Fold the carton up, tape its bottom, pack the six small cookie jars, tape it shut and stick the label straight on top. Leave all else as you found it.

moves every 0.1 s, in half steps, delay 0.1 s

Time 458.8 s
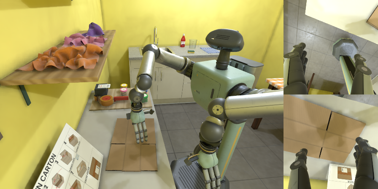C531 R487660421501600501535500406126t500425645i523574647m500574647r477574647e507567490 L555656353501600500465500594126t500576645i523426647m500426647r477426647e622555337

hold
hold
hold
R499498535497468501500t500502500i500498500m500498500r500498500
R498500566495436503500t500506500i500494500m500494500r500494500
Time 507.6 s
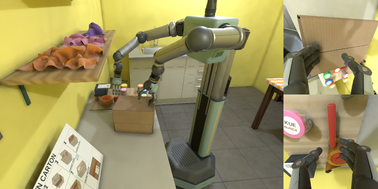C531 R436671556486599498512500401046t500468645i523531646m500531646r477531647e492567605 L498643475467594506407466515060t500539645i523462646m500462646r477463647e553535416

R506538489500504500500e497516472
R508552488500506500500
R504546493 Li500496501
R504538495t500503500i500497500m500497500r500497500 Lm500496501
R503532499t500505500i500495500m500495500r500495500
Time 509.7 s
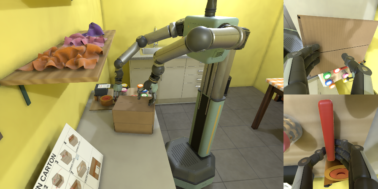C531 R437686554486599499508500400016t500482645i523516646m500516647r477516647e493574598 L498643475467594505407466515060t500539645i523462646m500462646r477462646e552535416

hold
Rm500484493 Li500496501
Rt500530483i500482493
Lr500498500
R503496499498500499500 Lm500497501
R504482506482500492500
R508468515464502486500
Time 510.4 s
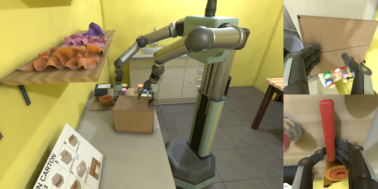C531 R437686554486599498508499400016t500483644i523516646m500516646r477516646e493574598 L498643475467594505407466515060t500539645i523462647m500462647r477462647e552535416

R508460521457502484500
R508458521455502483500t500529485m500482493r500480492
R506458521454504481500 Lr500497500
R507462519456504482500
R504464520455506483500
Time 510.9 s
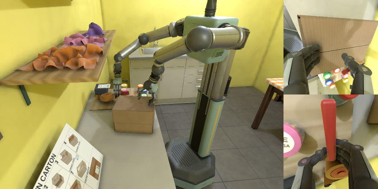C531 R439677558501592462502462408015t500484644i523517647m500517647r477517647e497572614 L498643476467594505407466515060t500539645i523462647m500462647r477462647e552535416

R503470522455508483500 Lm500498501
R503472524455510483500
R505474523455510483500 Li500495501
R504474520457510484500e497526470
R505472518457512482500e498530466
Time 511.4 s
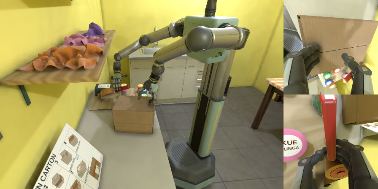C531 R439669564509568427486428432015t500484644i523517647m500517647r477516647e499576616 L498643475467594505407467515060t500539645i523462647m500462647r477462646e553535416

R505446518461514477500e500516481
R505420516466516470500e501498503
R503406516469518467500e502490513
R504404514469520467500e503490522
R502404501471520467500e509490524 Lr500498501
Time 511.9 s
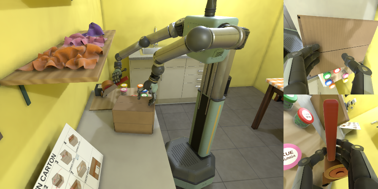C531 R439652569509536407458417463015t500483644i523517647m500517647r477516647e500577614 L498643475467594505407467515060t500539645i523462647m500462647r477462646e552535416

R503408490473518466500e507490523
R502434480482512477500t500528485i500480491m500482492r500482492 Lr500499501
R504464474493506489500
R505476472496504492500
R502476473498504493500 Lm500498501
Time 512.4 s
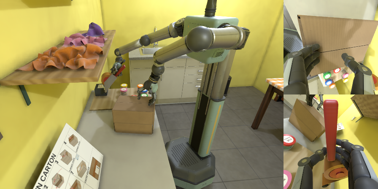C531 R438633567502517401434426486016t500483644i523517647m500516647r477515647e501576619 L498643475467594505407467515060t500539645i523462647m500462647r477462647e553535415

R502476473497504495500
R507478471497502495500e508518501
R506476468496502492500e527528521 Lr500499500
R502470467498504493500e538538527
R501466465498506493500e538542520
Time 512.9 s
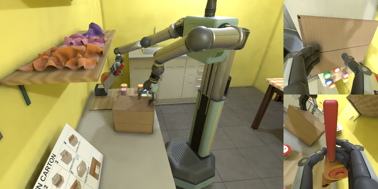C531 R439628560501515401428431489016t500483644i523517647m500516647r477515647e504581620 L498643475467594506407467515060t500539645i523462647m500462647r477462647e553535416

R501464463498506493500e534538513
R502466461498506493500e529530509
R502458448497508489500e529528509
R502444427495510482500e531532508 Li500495500m500498500
R503434413494512479500e524532497
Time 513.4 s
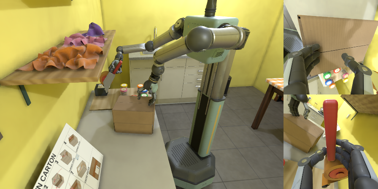C531 R438620549497515401420440494015t500483644i523517647m500516647r477515647e514591624 L498643475467594505407467515060t500539645i523462647m500462647r477462647e553535416

R504432409495512477500
R502430408495512477500
R502432408495512477500
R498438409497510476500
R490446407496510473500
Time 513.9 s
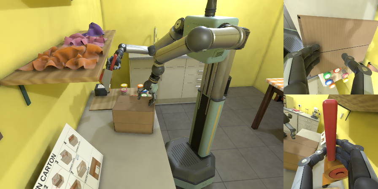C531 R438603526489513401409459504015t500483644i523517647m500516647r477515647e517600618 L498643475467594506407467515060t500539645i523462646m500462646r477462646e553535416

R476466406495508469500 Li500494501
R458496409495504463500
R445516415496502461500
R438528417498500461500
R446534426498500466500 Lm500499501
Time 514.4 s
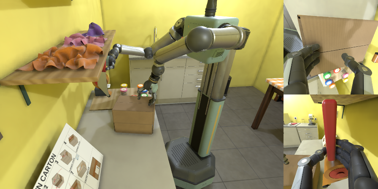C531 R429598501489514402401491510015t500483644i523517647m500516647r477516647e506598598 L498643475467594506407466515060t500539645i523462646m500462646r477462646e552535416

R464542436498502474500
R489546455499502483500
R513544479499502496500
R520532496 Lr500499501
R516516501501500503500
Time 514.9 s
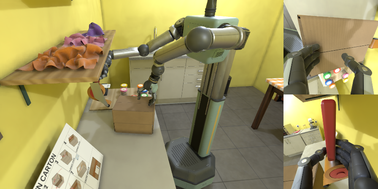C531 R421608486492514401401513510015t500483644i523517646m500516647r477516647e498589581 L498643475467594506407467515060t500539645i523462646m500462646r477462646e552535416

hold
Rt500528486i500481492m500482492r500481492 Li500494501
hold
R509496499
R524498497499500496500
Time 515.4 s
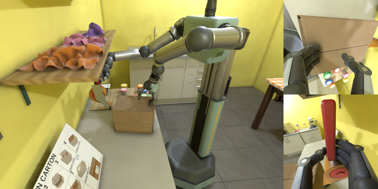C531 R423612486491514401401512510015t500483644i523517646m500516647r477516647e499591582 L498643475467594506407467515060t500539645i523462647m500462647r477462647e553535416

R530498499498498487500
R522498503497498476500
R513496511495500469500
R512500514496500467500
R515500518496500467500i500484494r500479491
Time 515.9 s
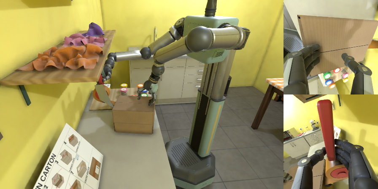C531 R427612488494514401404527510016t500483644i523515646m500516646r477517647e501595583 L498643475467594506407467515060t500539645i523462647m500462647r477462647e553535416

R517500518496500465500
R517492514497498470500i500489495r500475489
R515476505498498479500i500491496r500472488
R513464500498500487500
R513458498i500493497r500473490 Li500494501
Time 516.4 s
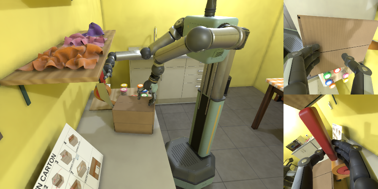C531 R429611492496513401412547509017t500482645i523510644m500517646r477523648e502595585 L498643475467594505407467515060t500539645i523462647m500462647r477462647e553535416

R512464495 Li500494501
Ri500493498r500470488 Lr500499500
hold
hold
R509492486501496504500
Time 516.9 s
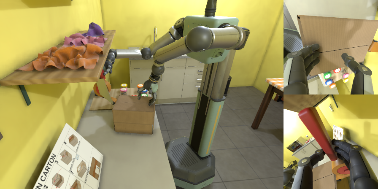C531 R429604492496513401413548510017t500482645i523511645m500517646r477523648e502596586 L499642475468594505407467515061t500539645i523461647m500461647r477461647e552534416

R510486476504496520500r500469487
R509484473503498528500 Li500495501m500500501r500500501
R510488476503500530500i500491496r500472489 Lm500500501
R517482480503500528500
R528476484504502527500i500488495r500476490
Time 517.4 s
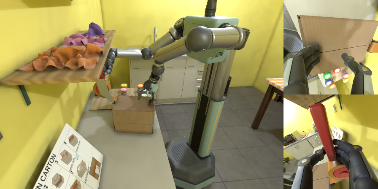C531 R430602487494514401404528509016t500482645i523513646m500516646r477518647e503597585 L498643475467594505407467515060t500539645i523462647m500462647r477462647e552535416

R538474487503502528500 Lr500499500
R544474489502502528500
R545474491502502526500 Lm500499500
R547478492503502524500
R547480492503502524500
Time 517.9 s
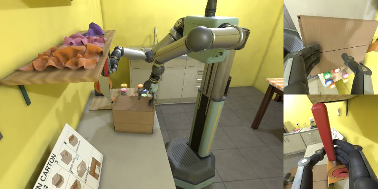C531 R439596484489516402401502512016t500482645i523514646m500516646r477518647e510605588 L498643475467594505407467515059t500539645i523462647m500462647r477462647e552535416

R547486492502502521500 Li500493500
R549490492502502521500
R549496492502502520500
R544508493501500515500
R537518495501500509500
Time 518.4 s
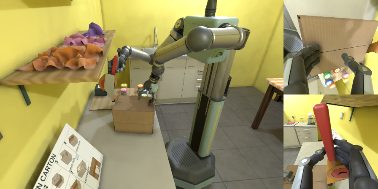C531 R451594483483516403403482514016t500482645i523514646m500516646r477517647e519612592 L498643475467594505407467515060t500539645i523462646m500462646r477462646e552535416

R524514497501500504500
Li500493501
R502498501499498504500
hold
R500498500501500503500
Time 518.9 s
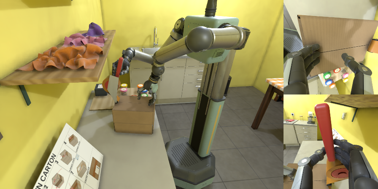C531 R456597482483515403404478514016t500482645i523514646m500516646r477517647e523615593 L498643475467594506407466515060t500539645i523462646m500462646r477462646e553535416

hold
R503496499
hold
R503502499
R502508501
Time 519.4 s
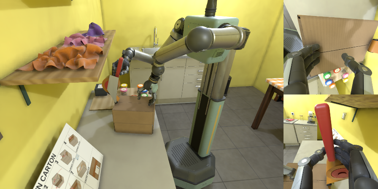C531 R456597482483516403404477514016t500482645i523514646m500516646r477517647e523614594 L498643475467594506407466515060t500539645i523462646m500462646r477462646e552535416

R502508501
Lm500499501
hold
Lr500499501
hold
R503506499
R503510499
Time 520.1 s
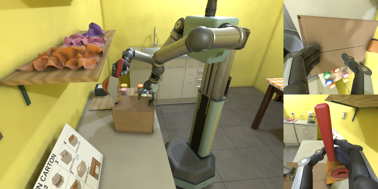C531 R456598482483516403404477514016t500482645i523514646m500516646r477517647e523615594 L498643475467594506407466515059t500539645i523462646m500462647r477462647e552535416

hold
R500510500
hold
Li500492502r500498501
R502510501 Li500492501r500498500
R511506497501496496500
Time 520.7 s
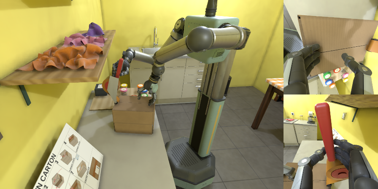C531 R456598482482515403404476514016t500482645i523514646m500516646r477517647e523615593 L498643475467594506407466515059t500539645i523462647m500462647r477462647e553535416

R525504495502494492500 Li500492501m500498500
R540502494 Lr500498500
R551502493501498496500 L501510496r500498500
R542502494 L503500497
R528502497 L502492494504500499500
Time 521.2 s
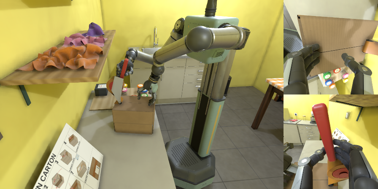C531 R465598481486517402403479511016t500482645i523514646m500516646r477517647e526616594 L498642475467594505407467515060t500539645i523461647m500461647r477461647e552535416

R520502498 L488492484517500487500m500501500r500501500
R520502498 L477496474531500474500i500497500
R520502498 L473500466539500469500i500502500
R520502498 L473500466539500469500i500506499
R520502498 L471502466540500467500i500507499
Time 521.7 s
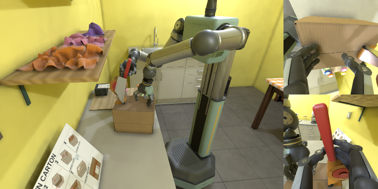C531 R469598480486517402403479511016t500482645i523514646m500516646r477517647e529618595 L494642470486595527402483509060t500539645i523456648m500462647r477462647e557537410

R517502499 L472502470538500466500
R517502499 L475502473538500468500
R519502500 L476502476538500468500
R519502500 L476510476535500469500e439540585
R517502499 L478516478531500474500e443556593
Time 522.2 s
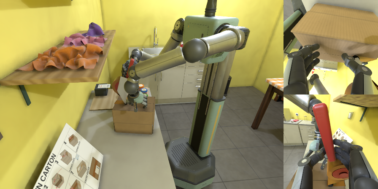C531 R473598480486517403403479511016t500482645i523514646m500516646r477517647e531619596 L486643463514579560401512507060t500539645i523462647m500462647r477462647e550546418

R517502499e503502505 L487512483520500483500e464560573
R519502500 L496516492509500492500i500501500e485544541
R535502496 L503518497e493526521
R557502491 Lt500505501i500502500
R571502489t500530484i500488496m500483493 Lt500506501
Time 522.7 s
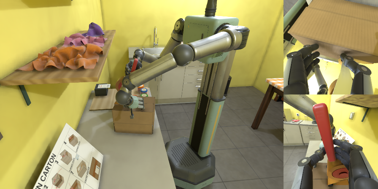C531 R478598480486517402403479511016t500482645i523514646m500516646r477517647e534620597 L483644460522568570403520510056t500535644i523460647m500462647r477462647e542555432

R573502490 Lt500507501i500503500
R572502492 Lt500508501
R572502492 Lt500509501i500503500
R574502492 Lt500510501i500504500
R574500492499500497500
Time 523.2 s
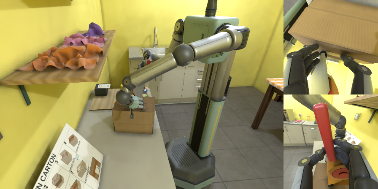C531 R499598478486517403403479511016t500482645i523514647m500516646r477517647e545625599 L483644460521569570403520510056t500536644i523461646m500462647r477462647e542556432

R574500492 Lt500511501
R573500490
R555500492504496489500 Lt500512502i500504501
R533496496507494471500 Lt500512502
R518494497505496477500 Lt500512501
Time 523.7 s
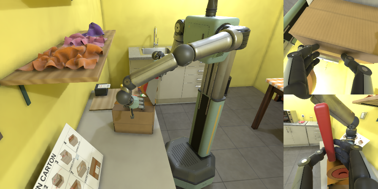C531 R517599476488520403401486509016t500482645i523514647m500516646r477517647e557628599 L484644460521569570403520510058t500538645i523462647m500462647r477462647e542556432

R518488497501500498500i500486494r500479490 Lt500512501
R524490497496502520500 Lt500514501
R521492498493504534500 Li500504500
R530498497495504534500 Lt500515501
R544504495499504529500e593508492 Lt500515501
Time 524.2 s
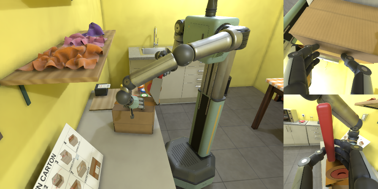C531 R522597475485517403403477510016t500482645i523515647m500516646r477516647e561629598 L484644460521569570403520510058t500537645i523462647m500462647r477462647e542556432

R554508494502502528500e601502493 Lt500516501
R556512495503502528500e604494496
R556516497503500530500e607486501 Lt500516500i500503499
R554522496504500535500e610478504 Lt500517500
R550526495503502537500e603470508
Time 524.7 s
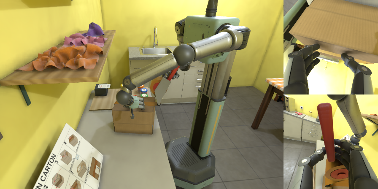C531 R538601474480514403413452511016t500482645i523515647m500516646r477516646e589628598 L484644460521568570403520510059t500538645i523463647m500462647r477462647e542556432

R550528495503502537500e591466512
R548532494505500535500e577464514
R545536496505500535500 Li500502500
R543540497503500537500 Lt500516500
R541542496503500537500
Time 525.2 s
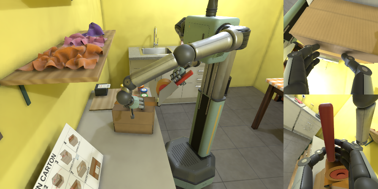C531 R551609472476510403433427509016t500482645i523516647m500516646r477515646e612619601 L484644460521568570402520510059t500538645i523463646m500462647r477462647e542556432

R537544497505500535500
R535546496505500535500 Li500501501
R532550498504500535500i500484493m500484493r500481491 Lt500516500
R530550497504500533500
R528552497504500533500
